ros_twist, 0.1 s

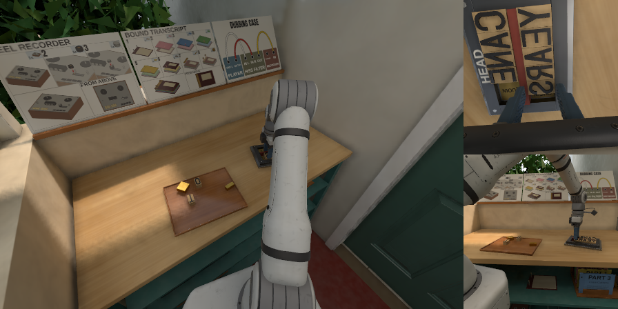R 616 -279 52, 1 0 -100, -99 13 -1, 45. Base. Camera 3 122 695, 69 -24 -68, -33 -94 0

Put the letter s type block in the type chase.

twist: {linear: {x: -0.009, y: 0.069, z: 0.083}, angular: {x: 0.00, y: 0.00, z: -0.09}}
gripper: {position: 0.045}
cmd_vel: {linear: {x: 0.000, y: 0.000}, angular: {z: 0.00}}
